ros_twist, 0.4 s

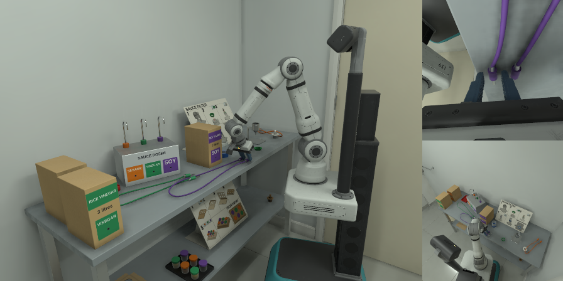R 380 7 843, -18 -50 -85, 94 -34 0, 29. Base. Camera 91 1397 1370, 32 -90 -29, -95 -32 -4

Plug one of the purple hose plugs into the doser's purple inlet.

twist: {linear: {x: -0.004, y: -0.011, z: -0.018}, angular: {x: -0.01, y: 0.01, z: -0.02}}
gripper: {position: 0.029}
cmd_vel: {linear: {x: 0.000, y: 0.000}, angular: {z: 0.000}}
